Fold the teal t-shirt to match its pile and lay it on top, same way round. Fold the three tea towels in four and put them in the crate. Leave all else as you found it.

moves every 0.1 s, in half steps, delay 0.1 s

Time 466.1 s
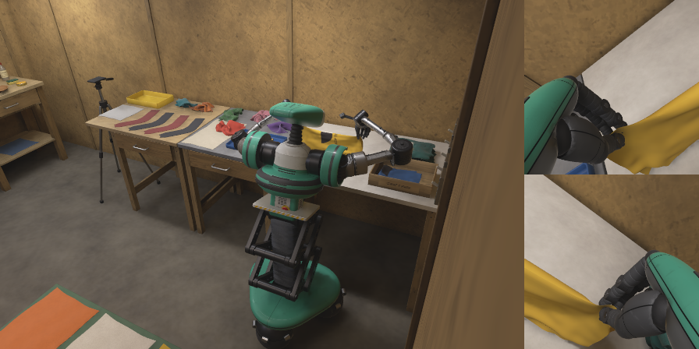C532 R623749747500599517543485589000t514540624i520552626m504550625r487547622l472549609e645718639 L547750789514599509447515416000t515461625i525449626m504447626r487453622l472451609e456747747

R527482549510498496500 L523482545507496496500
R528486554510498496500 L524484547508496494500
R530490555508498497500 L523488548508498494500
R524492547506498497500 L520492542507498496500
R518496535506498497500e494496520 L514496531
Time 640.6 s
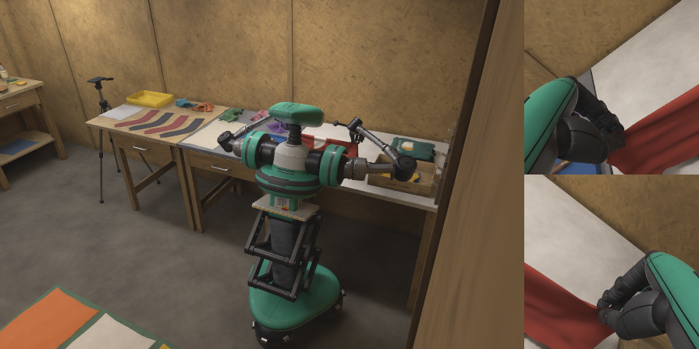C532 R609746721503597523541478589000t515539624i522549625m504550625r488547622l472549609e646731622 L532746761518597516451522416000t515461625i520448626m505450624r488453621l472451610e436745737

hold
hold
hold
hold
hold
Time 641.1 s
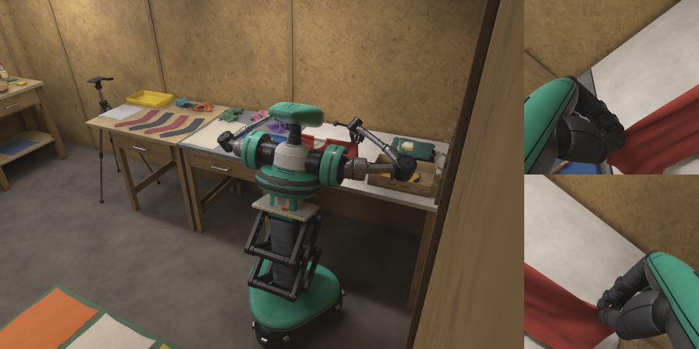C532 R609746721503597523541478589000t515539624i522549625m504550625r488547622l472549609e646731622 L532746761518597516451522416000t515461625i520448626m505450624r488453621l472451610e436745737

hold
hold
hold
hold
hold
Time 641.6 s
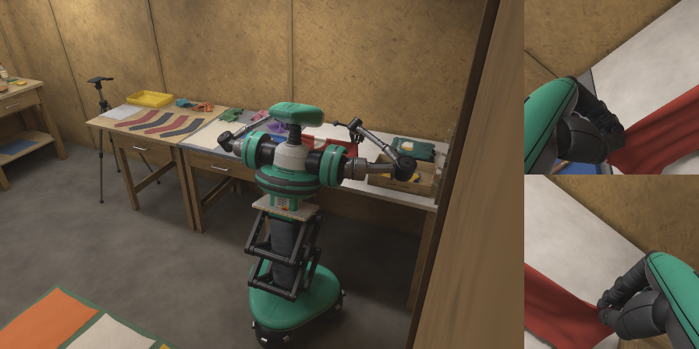C532 R609746721503597523541478589000t515539624i522549625m504550625r488547622l472549609e646731622 L532746761518597516451522416000t515461625i520448626m505450624r488453621l472451610e436745737

hold
hold
hold
hold
hold
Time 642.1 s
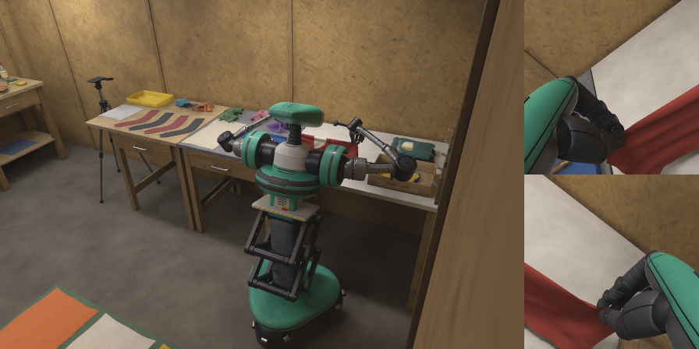C532 R609746721503597523541478589000t515539624i522549625m504550625r488547622l472549609e646731622 L532746761518597516451522416000t515461625i520448626m505450624r488453621l472451610e436745737

hold
hold
R503512503 L501510504499500501500
R506524508497498503500 L506522511497502503500
R513532518494498506500 L511530523493502504500
R517532531492500506500 L518530532490500507500
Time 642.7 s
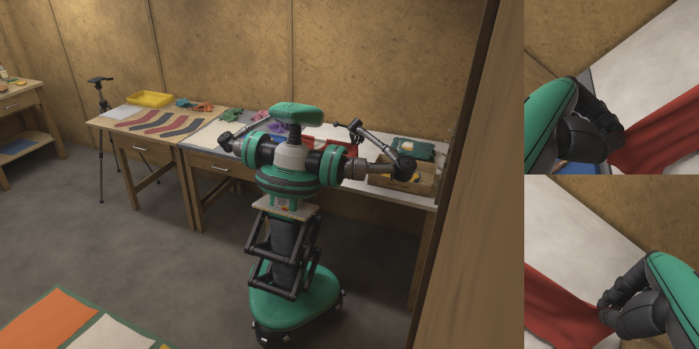C532 R610749722502598522540480589000t515539624i522549625m504550625r488547622l472549609e646732622 L533748763516598514450521416000t515461625i520448626m505450624r488453621l472451610e436746737

R524526544489500506500 L523528542489500509500
R527522549487500507500 L527522549489500509500
R527522549489500506500 L526522551489500506500
R526526548489500506500 L526524548489500506500
R524528547490500504500e496506544 L523526545492500506500
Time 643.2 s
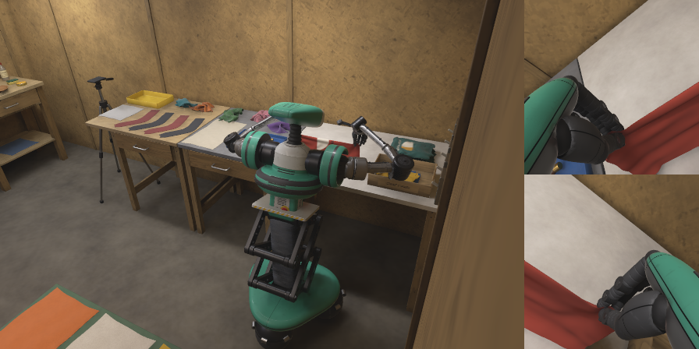C532 R616756733497599511541491591000t515539624i522549625m504550625r488547622l472549609e645736633 L538755774510599503449508414000t515461625i520448626m505450624r488453621l472451610e447750741

R523530545490500504500 L523530545492500506500e533502513
R523532542490500504500 L521534544492498506500
R523534540489500506500 L521534541489498506500
R520538537489502506500 L520538537489500506500
R520540537489502506500 L520538537490500507500
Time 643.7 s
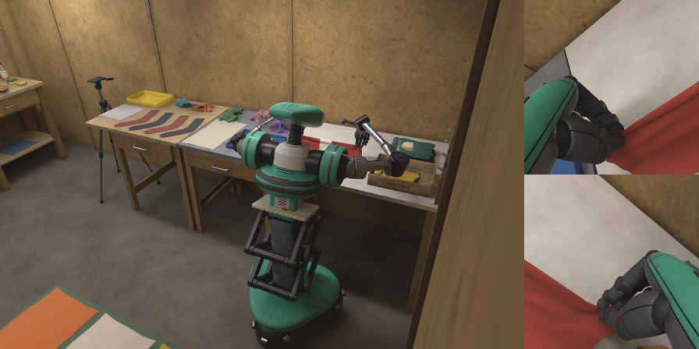C532 R622764744492600501541503591000t515539624i522549625m504550625r488547622l472549609e643738644 L544764784504600493449496414000t515461625i520448626m505450624r488453621l472451610e456751744

R520540537489500503500 L518540538490500507500
R520540537489500503500 L520540540490500507500
R520540537489500506500 L520540540489500506500
R520540537489500506500 L520540537489500506500
R521540538489500506500 L520538537490500507500
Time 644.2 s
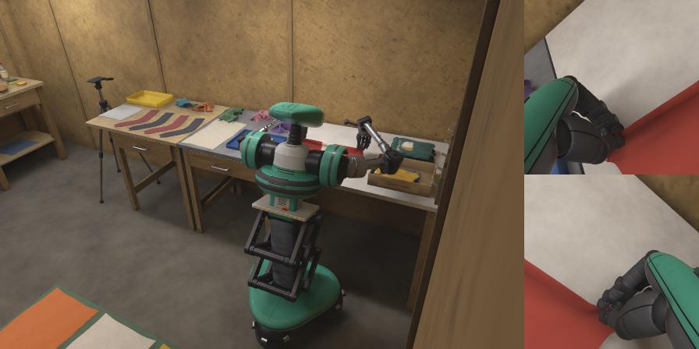C532 R626775753487599490541515590000t515539624i522549625m504550625r488547622l472549609e639741655 L549774794498599483449484415000t515461625i520448626m505450624r488453621l472451610e466752746

R521538538490500504500 L518536538492500506500
R517530531492500503500 L516530532493500504500
R511522523494500503500 L511524523494498503500
R506510511 L506510511
hold
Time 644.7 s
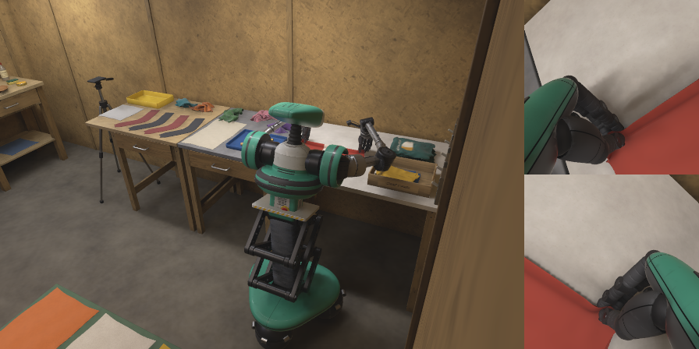C532 R630783761483597482540524589000t515539624i522549625m504550625r488547622l472549609e634742664 L553782802494597475450476417000t515461625i520448626m505450624r488453621l472451610e475751747

L499498499501500501500
L499500499
hold
R500500500t504530485i496482491l500501500
R501500501t503520490i498490495m500499498r499505500l499505500 L500498503501500499500t502478490i500511495m499501498r499494501l499495500
